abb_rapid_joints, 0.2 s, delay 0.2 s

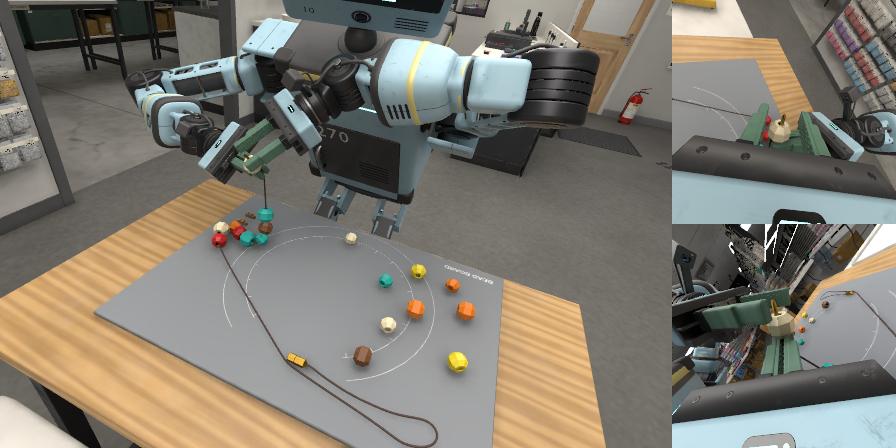R joints 93 60 -76 131 -24 4 -45, 446 -48 160, 28 96 1, 74 -21 -64, 4. L joints 147 26 -100 126 57 -52 93, 474 -54 200, 56 -57 -60, -55 -80 24, 42. Torso joints 326. Base. Camera 961 307 475, -78 -29 -56, -42 90 11
T_ROB_R: MoveAbsJ [93.5,59.6,-75.7,130.7,-23.5,4.4,-44.6], vmax, fine, tool0;
T_ROB_R: g_MoveTo 3.5;
T_ROB_L: MoveAbsJ [147.3,25.6,-99.7,126.2,56.6,-52.2,92.7], vmax, fine, tool0;
T_ROB_L: g_MoveTo 42.2;
Set_torso [325.6];
Set_base [0.0,0.0,0.0];

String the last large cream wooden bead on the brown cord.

T_ROB_R: g_MoveTo 0.0;
T_ROB_L: g_MoveTo 1.5;
Set_base [0.1,0.0,0.0];
